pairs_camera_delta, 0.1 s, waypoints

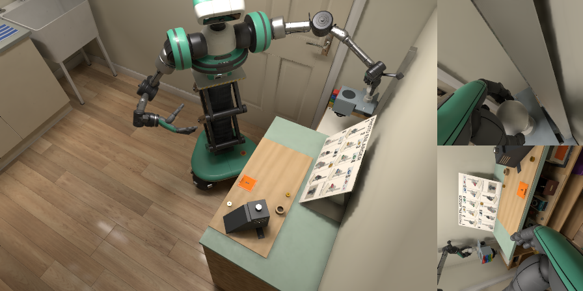R -138 -131 1293, 85 -51 13, 49 86 16, 96, tips 15 -12 123, 21 106 124, 4 106 125, -13 107 122, -28 104 102. L 800 -290 1471, 15 63 76, -46 73 -51, 52, tips 16 -17 124, 23 -85 125, 6 -84 125, -10 -40 66, -21 -39 60. Base. Camera 2064, -4 -59 -81

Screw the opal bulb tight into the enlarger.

R: position x=+0 y=+0 z=+0 rotation rx=+0.0 ry=+0.2 rz=+0.5 thumb thumb_x=+0 thumb_y=+0 thumb_z=+0 index index_x=+0 index_y=+0 index_z=+0 | L: position x=+0 y=+0 z=+0 rotation rx=+0.0 ry=+0.2 rz=+0.3 grip=-18 thumb thumb_x=+1 thumb_y=-17 thumb_z=-3 index index_x=+0 index_y=+10 index_z=+0 middle middle_x=+0 middle_y=+9 middle_z=-1 ring ring_x=+0 ring_y=+0 ring_z=-3 little little_x=+0 little_y=+0 little_z=-3 | base forward=+0 left=+1 turn_left=+0.0
